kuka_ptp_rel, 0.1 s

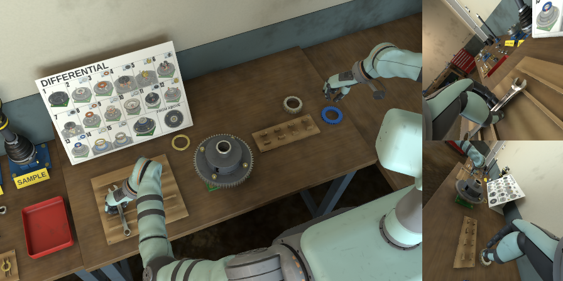R joints 52 72 -56 106 105 -55 0, 473 -229 203, 0 0 -100, 58 82 0, 0, tips 12 30 105, 13 48 106, 5 37 63. L joints 24 35 -17 76 38 -118 141, 464 462 22, 2 7 -100, 0 -100 -7, 14, tips 13 -26 104, 18 -52 106, 3 -53 105. Torso joints 328. Base. Camera -87 366 1180, 49 -18 -85, -37 -93 -1

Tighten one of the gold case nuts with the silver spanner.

L: GRIP(0.0)
L: SET_thumb({thumb_x 0.0, thumb_y -4.4, thumb_z -2.0})
L: SET_index({index_x 0.0, index_y 3.0, index_z -1.8})
L: SET_middle({middle_x 0.0, middle_y 2.5, middle_z -0.8})
